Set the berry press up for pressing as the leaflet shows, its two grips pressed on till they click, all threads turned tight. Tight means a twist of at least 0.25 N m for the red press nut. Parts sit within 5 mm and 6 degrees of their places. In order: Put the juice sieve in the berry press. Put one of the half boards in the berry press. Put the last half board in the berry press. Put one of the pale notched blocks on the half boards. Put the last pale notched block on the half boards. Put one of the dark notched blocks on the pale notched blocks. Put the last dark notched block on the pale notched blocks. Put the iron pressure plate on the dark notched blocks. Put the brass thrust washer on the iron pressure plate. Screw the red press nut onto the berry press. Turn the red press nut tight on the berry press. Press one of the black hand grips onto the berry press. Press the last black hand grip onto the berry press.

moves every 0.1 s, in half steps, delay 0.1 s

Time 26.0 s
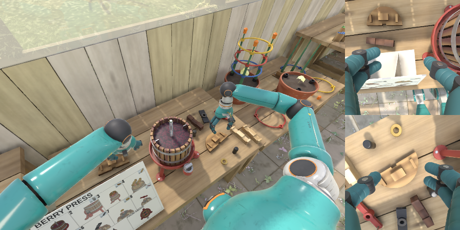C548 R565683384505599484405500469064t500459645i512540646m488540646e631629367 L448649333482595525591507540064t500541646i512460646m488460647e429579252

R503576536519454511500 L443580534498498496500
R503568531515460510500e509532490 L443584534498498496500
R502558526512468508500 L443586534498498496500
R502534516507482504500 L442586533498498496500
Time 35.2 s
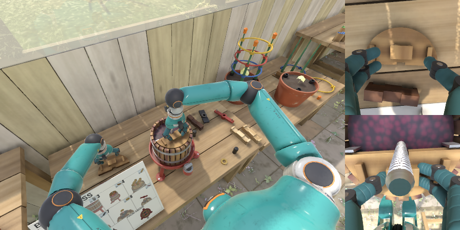C548 R503659359501600501584499554041t500471644i512529646m488529646e575605371 L412702354491598519590500543064t500541646i512460646m488460647e429615274

R500514500
R500514500t500519494i500483496m500483496
R500510500t500507499i500494499m500494499
Rt500499500i500501500m500501500
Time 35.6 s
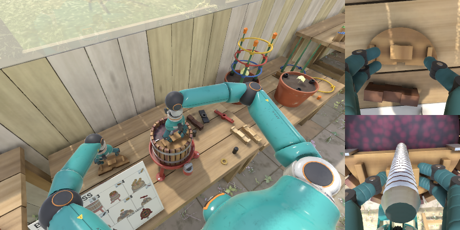C548 R503662359501600501584499554041t500471645i512530646m488530646e575607372 L412702354491598519590500543064t500541646i512460646m488460647e429615274

Rt500498500i500502500m500502500
Rt500497500i500503500m500503500
Rt500497500i500504500m500504500
Rt500495500i500505500m500505500
Ri500503500
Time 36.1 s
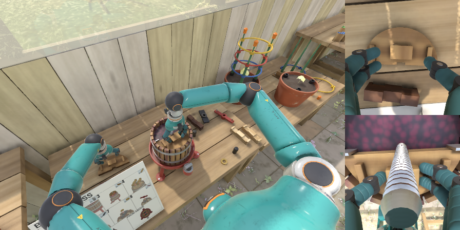C548 R503662359501600501584499554049t500467645i512533646m488533646e575607372 L412702354491598519590500543064t500541646i512460646m488460647e429615274

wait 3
Rt500499501
hold
Ri500501500
hold
R500496500 L500504500
R502474501 L498522499
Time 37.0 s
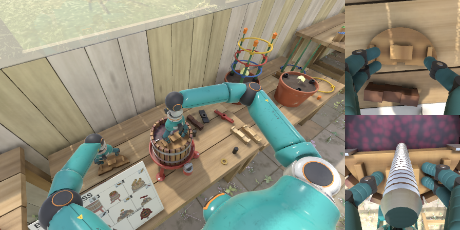C548 R503662359501600501584499554056t500463646i512536646m488536646e575607372 L412702354491598519590500543064t500541646i512460646m488460647e429615275

R508452503500496500500 L498542499498498499500
R525440512502480501500 L498548499
R548440522503462502500t500504500i500496501m500496501 L501544503500500500500t500497500i500503500m500503500
R565456532503448502500t500507499i500495500m500495500e569476508 L499540504t500493499i500505500m500505499
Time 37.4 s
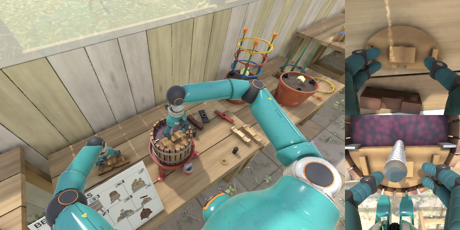C548 R506652361501600502578498563056t500463646i512536646m488536646e581601372 L412710353491598518590500543064t500541646i512460646m488460647e431621277

R574474538502438504500t500503499i500497500m500497500 L499538504t500497500i500503500m500503500
R576492537502434504500t500508498i500494499m500494499 L499522502t500491500i500510500m500510500
R576504537504434505500t500499500i500500501m500500501 L500508500t500496500i500503500m500503500
R574516538502436504500i500501500m500501500 Lt500486497i500510498m500511498
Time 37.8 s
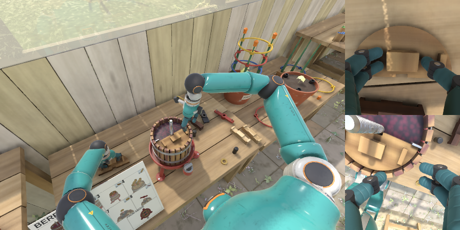C548 R522647368496600503543499590044t500470644i512531646m488531646e600601373 L412716354491598518590500543050t500534646i512467647m488466647e432625278

R572522536501436506500 Lt500477493i500517496m500518496
R569530537501434506500i500501500m500501500 Lt500473491i500520495m500521495
R570536535499434504500 Li500519495
R570542535499434504500e577510479 Lt500474491i500521495m500520496
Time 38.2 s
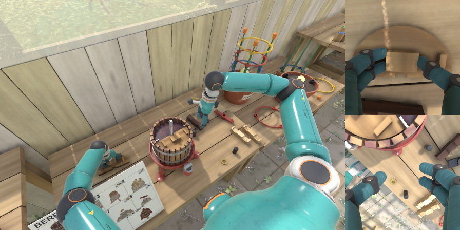C548 R538653376491600501496498600048t500467645i512532646m488533647e618605371 L412716354491598518590500543041t500529645i512470646m488470645e432625278

R568544536498434506500e569504476 L500498500
R568548536499434504500 L500484500
R568552536498434503500 L500470500
R566554535498434503500 L500458500
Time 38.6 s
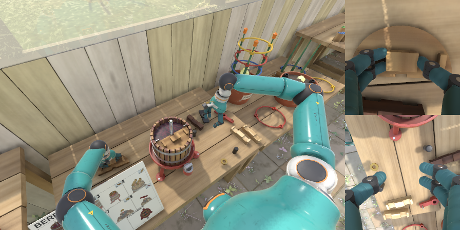C548 R552662383489599495450499586049t500467645i512533647m488533647e632607366 L412714354491598518590500543041t500528645i512470646m488470646e432623277

R566552535497434505500 L500456500
R567554533496434502500 L499470502
R566554535496434502500
R566554535496434502500
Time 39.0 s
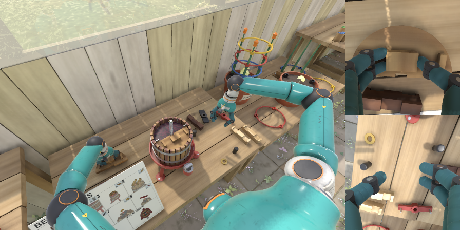C548 R567674390491599486415500553049t500467645i512533647m488533647e638610363 L412707354491598518590500543041t500528645i512470646m488470646e431619276

R566552535496434502500
R565554532496434499500
R565554532496434499500
R564554534496434499500e495518504
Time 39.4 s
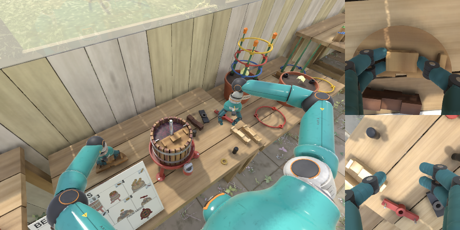C548 R581685397498598479400500507049t500467645i512533647m488533647e639615363 L412707354491598518590500543041t500528645i512470646m488470646e431619276

R564552534496434499500e491516506
R561550531497436498500
R556546528497442498500
R548540522497452498500
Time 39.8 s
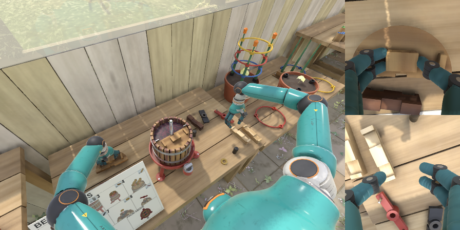C548 R595696404509597477408500461049t500467645i512533647m488533647e637619364 L412707354491598518590500543041t500528645i512470646m488470646e430619276

R537530517498464499500 Li500521494m500521494
R520516509500480500500
hold
R500500500501498498500
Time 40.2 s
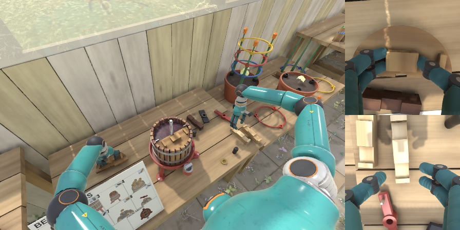C548 R602702407515597478419499442049t500467645i512533647m488533647e637621364 L412707354491598518590500543041t500528645i512470646m488470646e430619276

hold
hold
L508476503
L517448504500498500500e499458497
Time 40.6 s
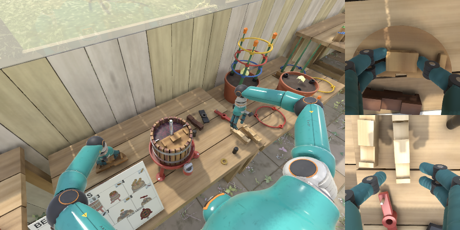C548 R602702407516596479419500441049t500467645i512533647m488533647e636621364 L412707354491598518590500543041t500528645i512470646m488470646e430618276

L524420507
R500500500 L530408508500498500500
L532402510498498499500
L532398510497498501500
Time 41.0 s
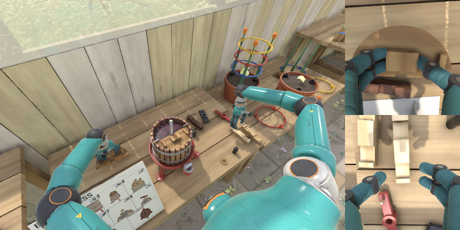C548 R602702407516596479419500441049t500467645i512533647m488533647e636621364 L417690356491598518590500545041t500528645i512470646m488470646e430606274

L534400511499498502500
L537400510500496500500
L543402512
L550408515498498499500e525446512
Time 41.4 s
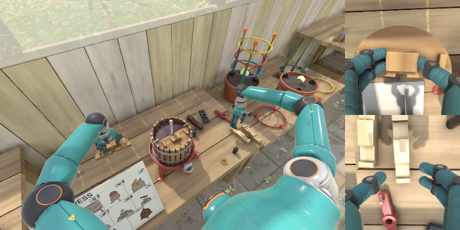C548 R602702407516596479419500441049t500467645i512533647m488533647e636621364 L425668358490598518588501547041t500528645i512470646m488470646e433595274

L561416520498496499500e531450518
L572426522499496502500
L581442523499498502500
L590452527500498500500
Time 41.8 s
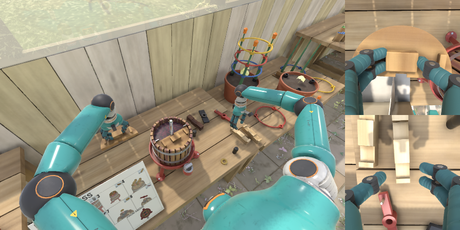C548 R602702407516596479419500441049t500467645i512533647m488533647e636621365 L439651362489598517587501549041t500528645i512470646m488470646e440585278

L596468529498496499500
L600480531
L600490531500498500500
L601496529500496500500
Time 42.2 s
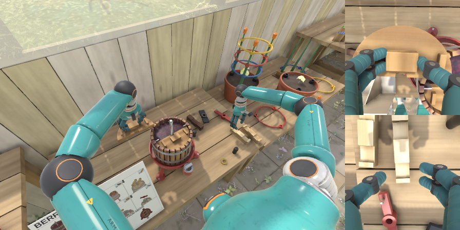C548 R602702407516597479419500441049t500467645i512533647m488533647e636621365 L459645368489598516586502550041t500528645i512470646m488470646e450582287

L601500529e562494544
L598500530500498500500e566496542
L588504528500498500500
L575514521
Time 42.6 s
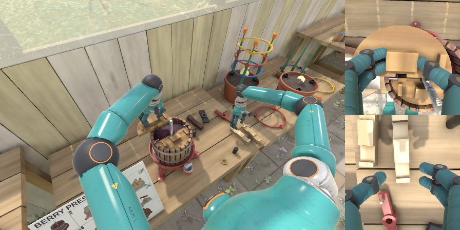C548 R602702407516596479419500441049t500467645i512533647m488533647e636621365 L481645374488598516585502552041t500528645i512470646m488470646e463582296

L554516517
L533526508500498500500
L514520505
hold
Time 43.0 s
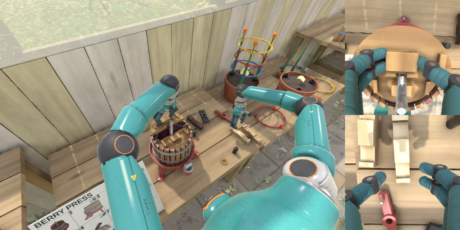C548 R602702407516597479419500441049t500467645i512533647m488533647e636621365 L491650377488598515584502554041t500528645i512470646m488470646e469585300

hold
hold
L503502492
L505506486503500499500
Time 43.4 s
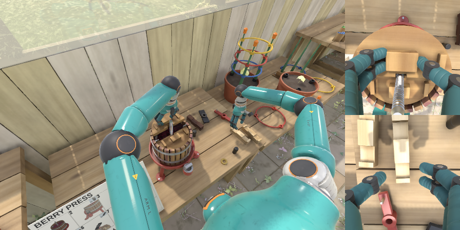C548 R602702407516597479419500441049t500467645i512533647m488533647e636621365 L491650377488598515584502554041t500528645i512470646m488470646e469585300

L506506484
L505506486
L503506492500498500500
L501506498
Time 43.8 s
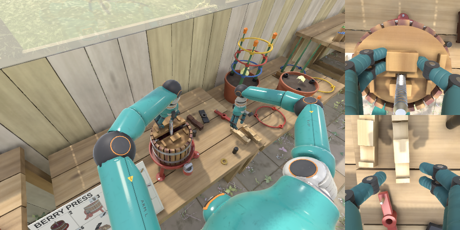C548 R602702407516597479419500441049t500467645i512533647m488533647e636621365 L492652374488598516584501554041t500528645i512470646m488470646e466584298

L500506500
L500508500
L500512500
L500516500
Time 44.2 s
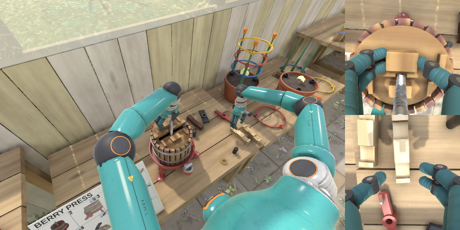C548 R602702407516597479419500441049t500467645i512533647m488533647e636621365 L492654375488598516584501554041t500528645i512470646m488470646e466585299

hold
hold
hold
L501506498
L500514500
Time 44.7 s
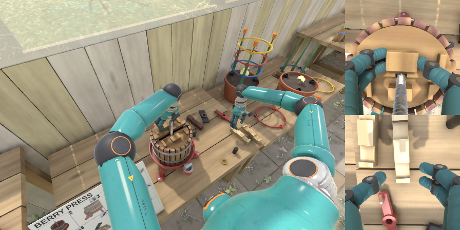C548 R602702407516597479419500441049t500467645i512533647m488533647e636621365 L492656374488598516584501554041t500528645i512470646m488470646e466585299

L500518500
L500516500
L501516498
L500516500t500481495i500516496m500516496
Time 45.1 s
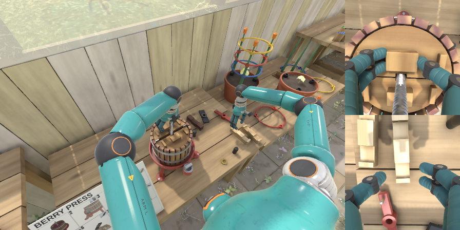C548 R602702407516597479419500441049t500467645i512533647m488533647e636621365 L492659374488598516584501554041t500528645i512470646m488470646e466587299

L500510500t500494499i500506499m500506499
Lt500501500i500499500m500499500
Lt500502500i500498500m500498500
Lt500502500i500497500m500496500
Lt500503500i500496500m500496500
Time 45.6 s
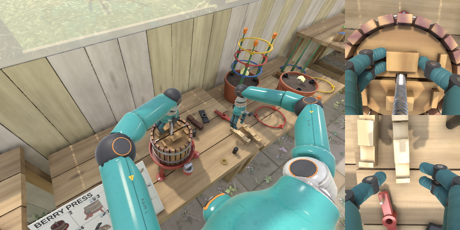C548 R602702407516597479419500441049t500467645i512533647m488533647e636621365 L492661374488598516584501554046t500531645i512468646m488469646e466588300

Lt500506500i500495500m500494500
Li500497500m500494500
Li500498500m500494500
Lm500495501
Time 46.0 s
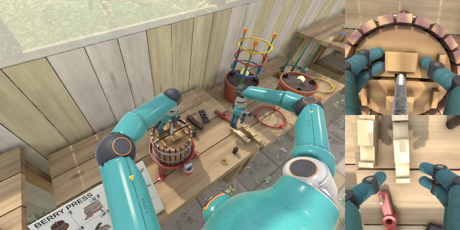C548 R602702407516597479419500441049t500467645i512533647m488533647e636621365 L492661374488598516584501554055t500537645i512464646m488464646e466588300

Lm500496501
hold
hold
R506516494 L498478499
R511530488 L494456498502500501500
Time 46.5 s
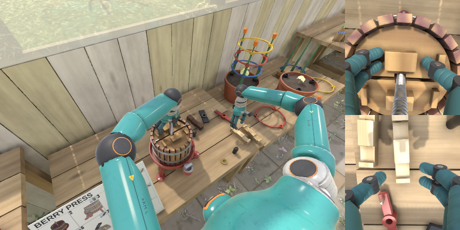C548 R602703407516596479419500441049t500467645i512533647m488533647e637621364 L492660374488598516584502554057t500537645i512464646m488461647e466587299

R512538486 L474444492504500501500m500502500
R511538488 L453448483505500503500m500503500
R507536493501500503500 L429460476508500506500e454464454
R503532495t500503500i500497500m500497500 L415474472510500507500e445468446
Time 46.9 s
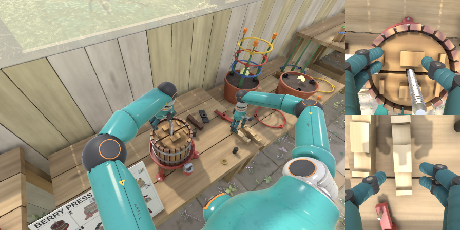C548 R604711404515597479419500441049t500467645i512533647m488533647e638624364 L483649371486597520584501554057t500537645i512464646m488462647e459580293

R502530497t500506499i500495499m500495499 L407482466510500507500e438478441
R502528497t500502500i500497500m500497500 L405486465510500507500e439484437
R502518497t500509500i500490500m500490500 L403488461510500507500e439488433
R500504500t500510501i500489501m500489501 L407484459512500508500e443490430
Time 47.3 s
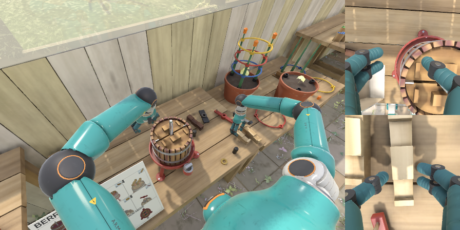C548 R605716404514597479419499441039t500472645i512528646m488528647e637626364 L462645364481594528584501554056t500537645i512464646m488463647e446576279

Rt500505500i500496500m500496500 L409486453512500508500e448490427
Rt500508498i500493498m500493498 L413490446510500507500
R502500501t500517493i500487495m500487495 L418486440512500508500
Rt500525489i500480493m500481493 L421486435512500508500
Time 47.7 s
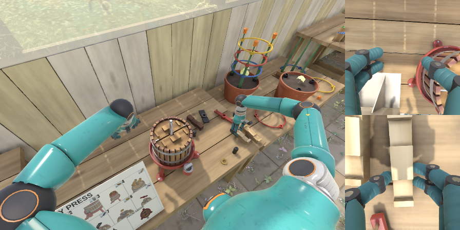C548 R605716404514597479419499441026t500478645i512522646m488522646e637626364 L443642353476590536584501554056t500537645i512464646m488463647e435575262

Ri500481493 L427486429512500508500
R500496500t500524490i500479493m500480493 L433486424512500508500e468504397
R500484500 L438486420512500508500e473510393
R500468500 L442486415510500507500e478518389
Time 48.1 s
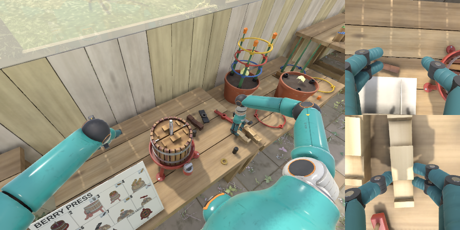C548 R605715404514597479419499441025t500479644i512521646m488521646e638626363 L428639337471585544584501554056t500537645i512464646m488463647e427577239

R498458499t500524489 L445486413510500507500
R498460499 L449488410510500507500
R499474502 L451488412510498507500
L454488418510498507500
